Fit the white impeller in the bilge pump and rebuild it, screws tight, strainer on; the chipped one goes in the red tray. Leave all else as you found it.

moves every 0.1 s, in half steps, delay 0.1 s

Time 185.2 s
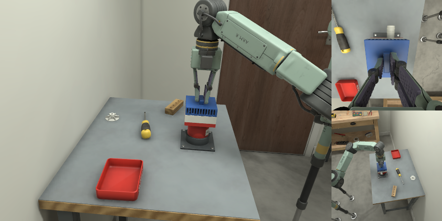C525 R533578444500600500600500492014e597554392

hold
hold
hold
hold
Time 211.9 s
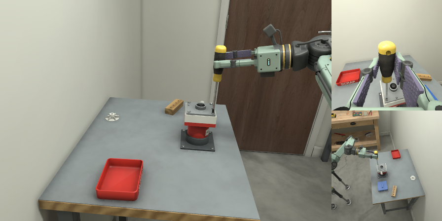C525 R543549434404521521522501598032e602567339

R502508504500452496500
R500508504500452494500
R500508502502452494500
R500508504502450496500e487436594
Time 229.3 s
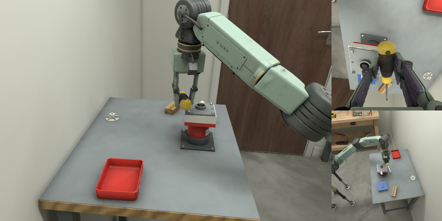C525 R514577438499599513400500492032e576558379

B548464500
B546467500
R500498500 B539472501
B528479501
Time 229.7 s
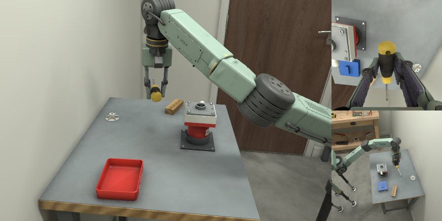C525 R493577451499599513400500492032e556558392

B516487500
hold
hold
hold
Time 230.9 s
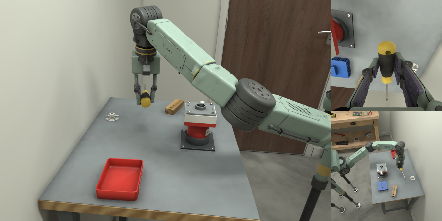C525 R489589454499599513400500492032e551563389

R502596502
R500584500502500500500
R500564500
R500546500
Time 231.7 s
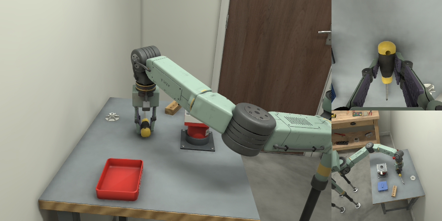C525 R489612454499599514400500492032e551573383

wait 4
R500500500
R500502500
R502506500
R502508500
R500508500
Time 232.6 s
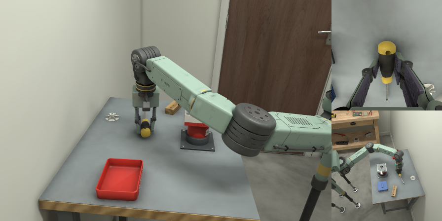C525 R489613454499599514400500492032e551573382

R500508500
R500506500500500500520
R500500500
hold
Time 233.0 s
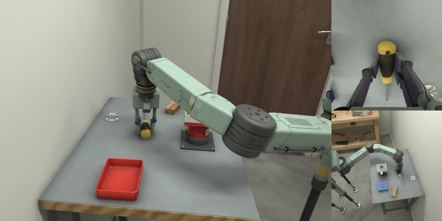C525 R489614454499599514400500492035e551573382

hold
hold
hold
hold
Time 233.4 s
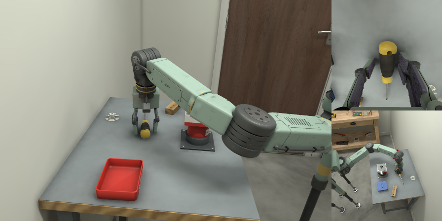C525 R489613454499599514400500492052e551573382

R500478500
R500454500500502500463
R504434500500516500500
R510432500500534500500
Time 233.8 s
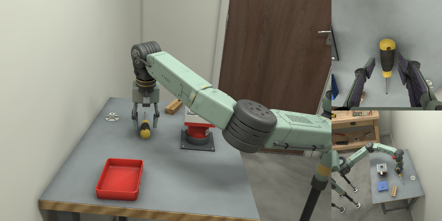C525 R489605454499599514400500497048e551569384

R516444500498564502500
R522460500498588502500
R524470500498598500500e502476518
R524470498498602500500
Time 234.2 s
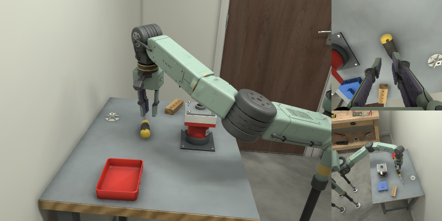C525 R494595454506599511415499553015e551564388

R526470498496602502500
R524472500498604502500e506472516
R524472500498604502500
R524470498500602502500
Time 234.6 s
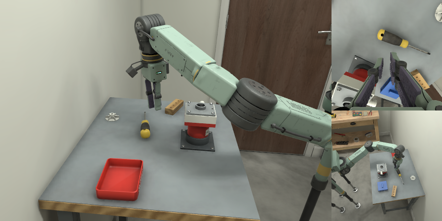C525 R499589454510599503475500597015e552559391

R524472498500602502500e508478504
R524470498500604502500e512472502
R526468498500604502500e508480500
R524472500502604502500e506486498
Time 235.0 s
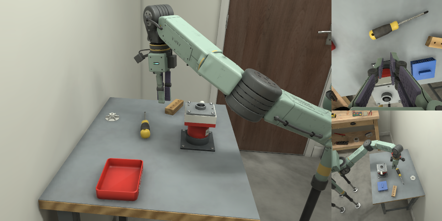C525 R504583453508600497540500591015e553556392

R522476500502600500500e510484494
R526476498502600500500e512484490
R530482500502602500500e510490484
R534490501502604500500e508498480
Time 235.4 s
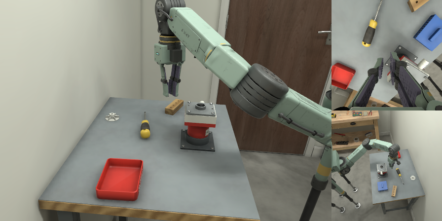C525 R510577453502600494595500530015e556552389

R536496501502604500500e506506476
R536498501502602498500e504510478
R538498501502602498500e504512478
R538498501502600498500e504512478
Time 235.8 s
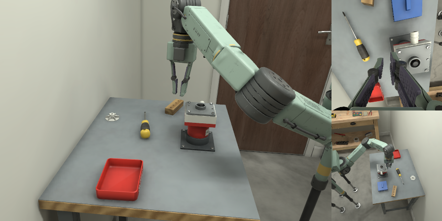C525 R518577454498600495590500456015e557554384

R538496499502604498500e506506478
R536496501502602498500e514494478
R538498501500600496500e520482478
R538498501500602496500e510494486
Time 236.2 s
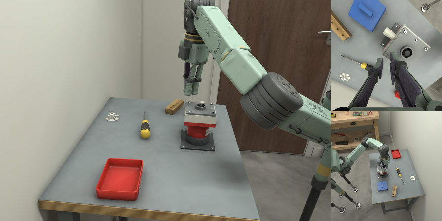C525 R525576454496600498543500410015e559554380

R538496501500602496500e508498486
R538498501498604496500e502508490
R538498501498602498500e506500490
R538498501498602496500e500508494
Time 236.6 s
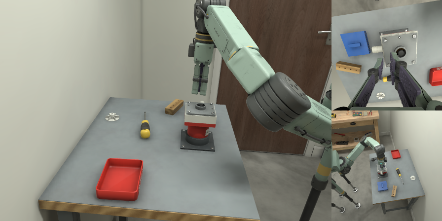C525 R533575454497600500469499405015e561553377

R534496499498596496500e490520500
R532498500500584496500e488520502
R524500500500564498500e496508498
R516500500498542498500e502498498
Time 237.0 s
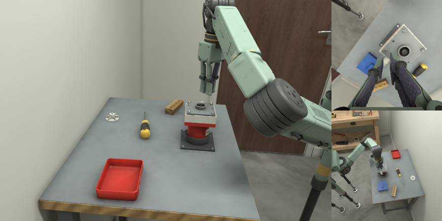C525 R541575454499600500415500448015e560556376

R508500500500522498500
R502500500500508500500
hold
hold
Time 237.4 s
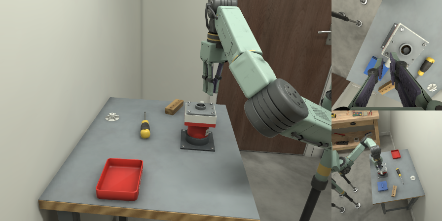C525 R542575454500600500410500457015e560556376

hold
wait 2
R498520500
R498540500500500498500
R498546500
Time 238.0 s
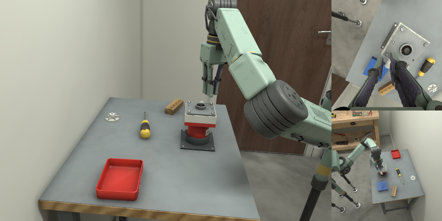C525 R542578454500600500410500457015e560557376

R500540500
R500524500
R500508500
hold
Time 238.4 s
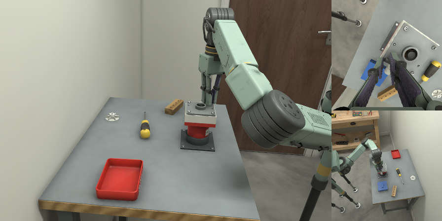C525 R542584454500600500410500457015e559562374

R500502500500500500485
hold
hold
hold
hold
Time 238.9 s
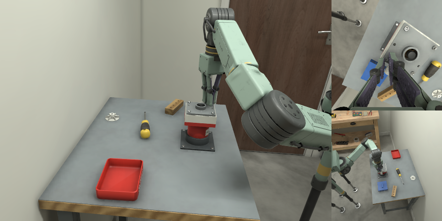C525 R542584454500600500410500457009e559562374

hold
hold
hold
hold
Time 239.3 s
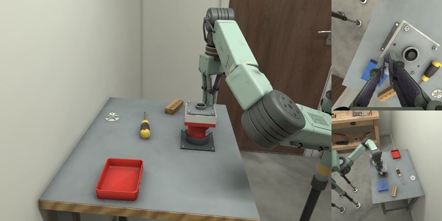C525 R542584454500600500410501457008e559562374

hold
R496500498500450500500
R496500498500402500500e534448485
R496500496498382500500
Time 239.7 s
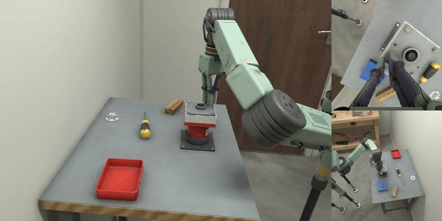C525 R542584453501600500423501436008e562557372

R496500496498382500500
R498500494498382500500e530462492
R500500494500380502500e520478494
R502500494498384502500e510492496
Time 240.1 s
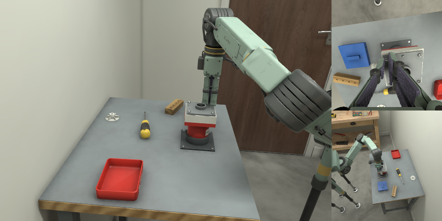C525 R541584452501600500490500401008e568549370

R502500496498382500500e504498496
R504500496500382500500e500502496
R504500498500382500500e500504496
R506500498500380500500e506496496
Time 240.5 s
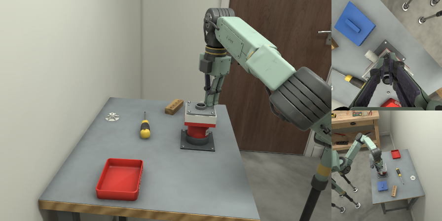C525 R541584451500600500569500428008e570548369

R506500500500382500500e508494496
R506500502500380500500e504496498
R506500502500378500500e500500500
R504500504500380500500e498502502
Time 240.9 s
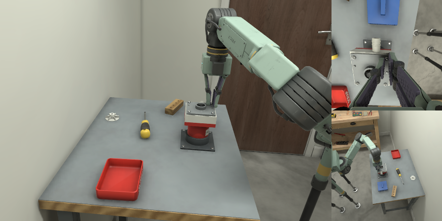C525 R543584451501600500598499518008e571547368

R504500506500380500500e496502502
R504500506500382502500e496500504
R502500508500382502500e496502504
R500500508500382500500e494504506
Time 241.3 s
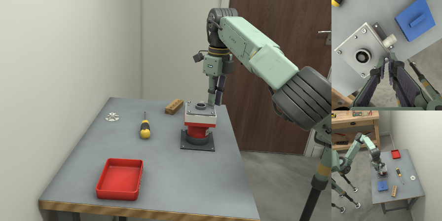C525 R544584451501600500557500582008e570547369

R498500508500382500500e496500506
R498500508500380502500e490506506
R496500508500380502500e494502506
R494500506500382500500e498496506
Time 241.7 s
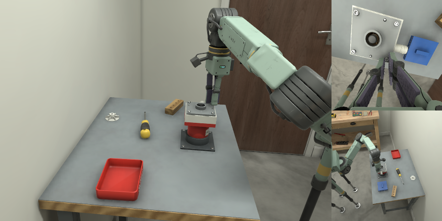C525 R544584453500600500463500593008e569548370

R494500506500380500500e498496506
R494500504498378502500e510482504
R494500504498386502510e510484504
R494500502500428500507
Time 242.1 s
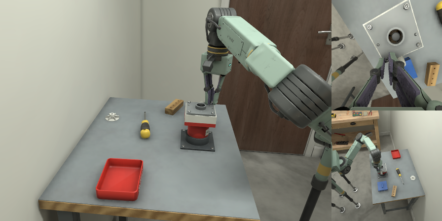C525 R543584454501600500409501542008e570546371

R498500500500472500500
hold
R500500500500508500500
R502500500500550500500e476532500
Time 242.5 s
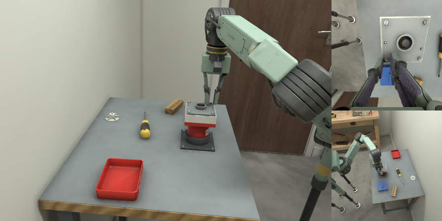C525 R543584454501600500401501511015e571545371

R504500500500596500500
R504500498500616500500
R506500496500620500500e472544504
R504500494500622500500e482532500
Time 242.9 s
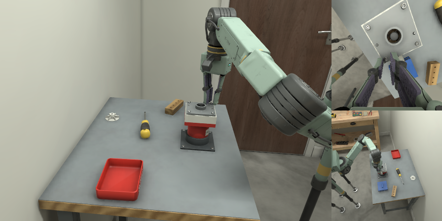C525 R543584454500600500422500563015e564553372

R502500494500620500500e496512496
R502500494500620498500e504498496
R500500492500620498500e504500494
R498500492500622500500e504500494
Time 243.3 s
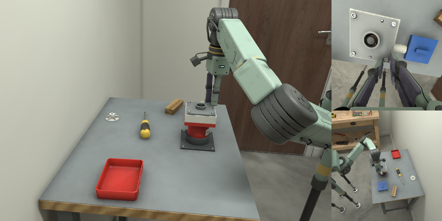C525 R544584452500600500501500600015e563557371

R496500494500620500500e500506496
R496500496500622500500e500504498
R494500498500622498500e504496496
R494498498500622500500e502498498
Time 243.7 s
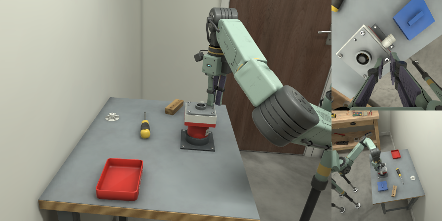C525 R543584451500600500585500553015e563557370

R494496500502622500500e500500500
R494498500502620498500e500498502
R494500502500622500500e500496502
R494500504500622500500e500496502
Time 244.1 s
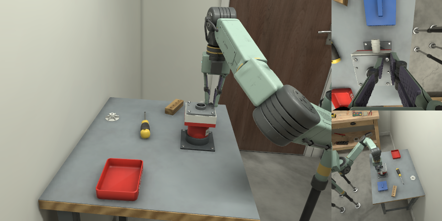C525 R542584451501600500594499466015e563557370

R496500504500622500500e502492504
R496502504500620500500e502492502
R498504506500622500500e496500506
R498502508500622500500e496502506
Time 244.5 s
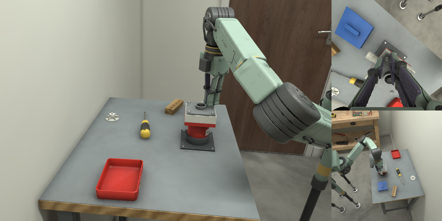C525 R541584452500600500532500405015e563556371

R500502506500620500500e498500504
R502500506500622500500e494504504
R504500506500624500500e494504504
R504500504500622498500e484522508
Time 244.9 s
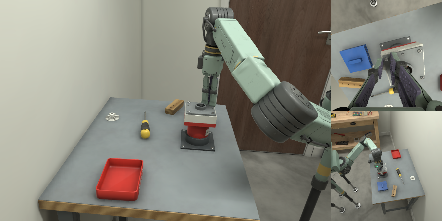C525 R541584453500600500446500416015e562557372

R504500504500612498493
R502502504500570500500
R502502502500528500500
hold
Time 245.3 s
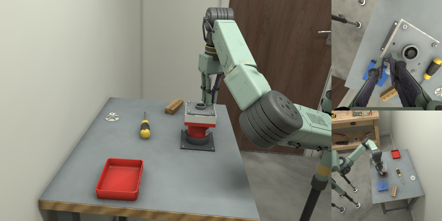C525 R542584454500600500406500466009e558563375

R500500498500500500497
hold
hold
R496500498500448500500
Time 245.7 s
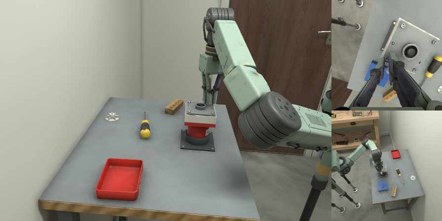C525 R542584454500600500406500467008e558563375

R494500496500398500500e534450483
R494500494500378500500
R496500492500378500500
R498500492498378500500
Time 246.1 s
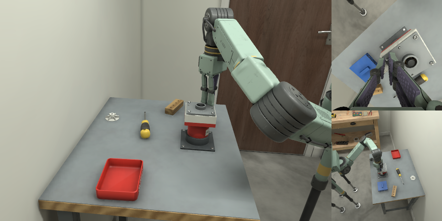C525 R541584453501600500449501414008e565553371

R498500492498378500500e530462492
R500500492498376500500e516484494
R502498492498380500500e504500494
R504498494498380500500e508494494
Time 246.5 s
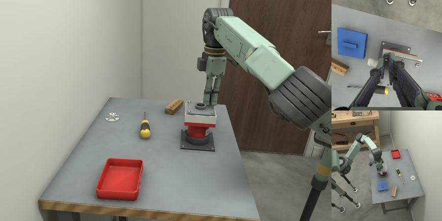C525 R541584451501600500536500407008e570548370

R506498494500382502500e510492494
R506498496500378502500e508496494
R506498498500378500500e502500496
R508498500500378500500e508490498
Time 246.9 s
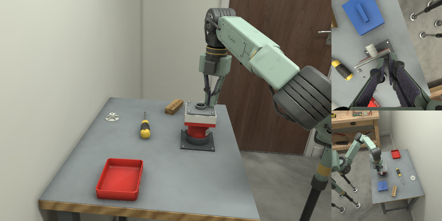C525 R542584450500600500595500469008e571547368

R508498500500378500500e508490500
R506498502500378500500e502496502
R506498504500382500500e496502502
R504498506500386500500e494504504
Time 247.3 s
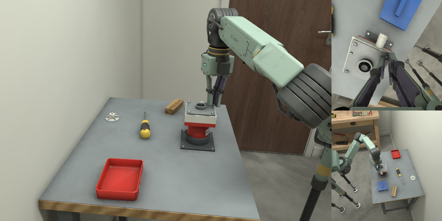C525 R544584451500600500584500554008e572546368

R504498506500384500500e496500506
R502498506500384500500e498498506
R500498508500380500500e498496506
R498498508500380500500e492504508
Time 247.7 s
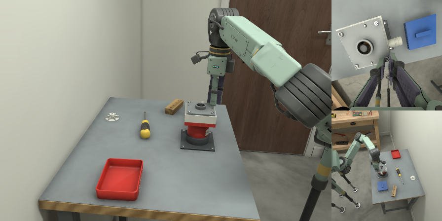C525 R545584452500600500524500597008e572546369

R496498508500376500500e488508508
R496498506500378500500e490506506
R494498506498376502500e492504506
R492498504498380502500e504490506
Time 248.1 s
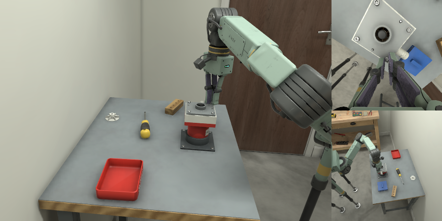C525 R544584453501600500439500580008e570547370

R492498502500380500507e508486504
R494498500500418500500e508488502
R498500500500466500500
hold
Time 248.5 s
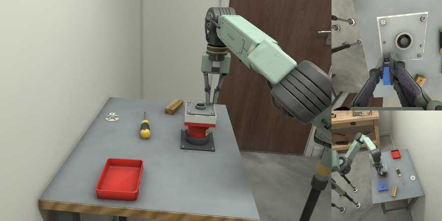C525 R543584454501600500401501511015e571545371

R500500500500504500500
R502500498500540500500
R504500496500588500500
R506500496500616500500e456562503
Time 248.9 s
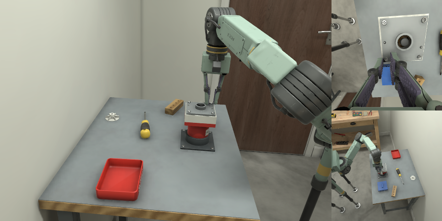C525 R543584454501600500405501531015e568549371

R504500496500620500500e464554503
R504502496500622500500e480534502
R504500494500622500500e496512498
R502500494500622500500e500504496
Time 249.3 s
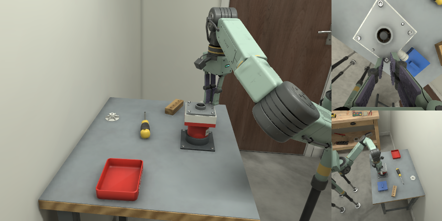C525 R544584453500600500464500593015e563557371

R500500492500622500500e502502494
R498500492500622500500e500506496
R496500494500618500500e500504496
R496500496500620500500e504496496
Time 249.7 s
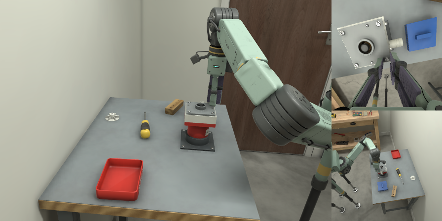C525 R544584451500600500550500587015e563558370

R496500496500624498500e502500498
R494498498500622498500e500502500
R492496500500620500500e500498500
R494496500500622500500e502494500
